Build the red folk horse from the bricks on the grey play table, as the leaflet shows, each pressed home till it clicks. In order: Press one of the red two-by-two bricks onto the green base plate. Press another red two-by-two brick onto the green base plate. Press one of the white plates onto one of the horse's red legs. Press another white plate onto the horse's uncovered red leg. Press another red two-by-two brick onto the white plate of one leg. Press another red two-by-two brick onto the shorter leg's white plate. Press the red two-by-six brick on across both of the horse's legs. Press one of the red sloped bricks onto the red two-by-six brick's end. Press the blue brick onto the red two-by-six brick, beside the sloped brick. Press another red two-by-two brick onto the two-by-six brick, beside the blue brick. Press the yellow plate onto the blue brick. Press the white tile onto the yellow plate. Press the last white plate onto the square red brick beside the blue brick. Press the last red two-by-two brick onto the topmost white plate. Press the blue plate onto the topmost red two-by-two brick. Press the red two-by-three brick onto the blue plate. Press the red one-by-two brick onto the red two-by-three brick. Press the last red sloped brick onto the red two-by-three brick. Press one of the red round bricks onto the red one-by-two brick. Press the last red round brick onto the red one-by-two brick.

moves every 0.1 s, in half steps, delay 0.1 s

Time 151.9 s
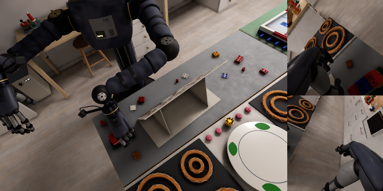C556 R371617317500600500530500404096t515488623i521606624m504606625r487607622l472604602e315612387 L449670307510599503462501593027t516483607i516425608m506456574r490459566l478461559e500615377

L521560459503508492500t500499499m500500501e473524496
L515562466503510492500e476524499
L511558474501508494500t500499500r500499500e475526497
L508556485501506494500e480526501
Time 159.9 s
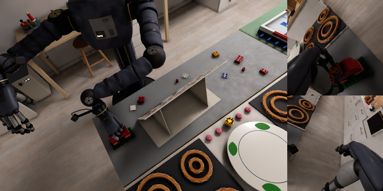C556 R371617317500600500530500404096t515488623i521606624m504606625r487607622l472604602e315612387 L435678318510599509448498585020t517478607i517430608m506455564r490458558l478459552e487620375

L497484506496500503500m500501505l500500503e506488499
L490478516495500505500m500501507r500503504l500501503e512484500
L482486527489500512500m500500506r500502504l500500503
L477500536486500518500m500500505l500500502
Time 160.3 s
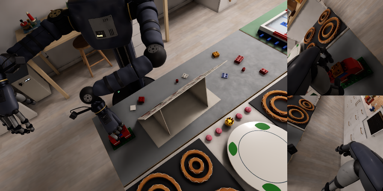C556 R371617317500600500530500404096t515488623i521606624m504606625r487607622l472604602e315612387 L433675321507600505448499585027t516483606i516424608m506457570r490460561l478460555e490618375

L483516525492500513500r500500502
L495530509r500500502l500500501
L500532500502500502500r500500502
L500532500r500500502l501500501
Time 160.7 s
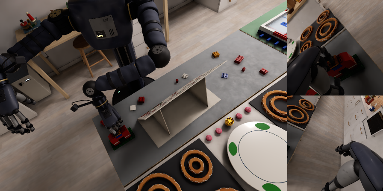C556 R371617317500600500530500404096t515488623i521606624m504606625r487607622l472604602e315611387 L430678324500600499448501585027t516483606i516424606m506456574r490460564l478459557e492621376

L498530500
L498524500
L498504500i499498504l500501501
L498484500504502499500i499498505
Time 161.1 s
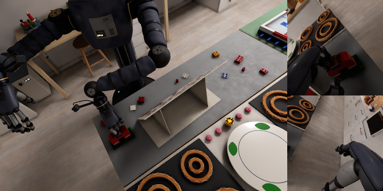C556 R372617318500600500530500404096t515488623i521606624m504606625r487607622l472604602e315612387 L430678324500600498448501585027t516483606i517424605m506456574r490460566l479459558e492622376

L498478500e502482498
L500480500502500500500i500500501
L500488502i500501499l501501501
hold
